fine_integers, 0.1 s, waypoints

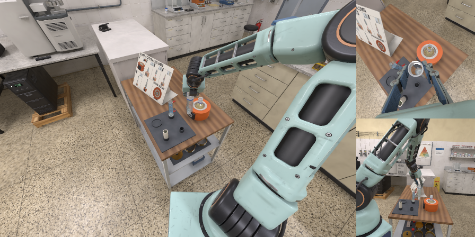R 582 81 288, 55 0 -83, -1 -100 0, 43. Camera -3 137 765, 65 2 -76, 2 -100 0
58200,8108,28772,-30067,148,-9049,4279

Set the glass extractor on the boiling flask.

60392,6535,29921,-30051,237,-9134,3312
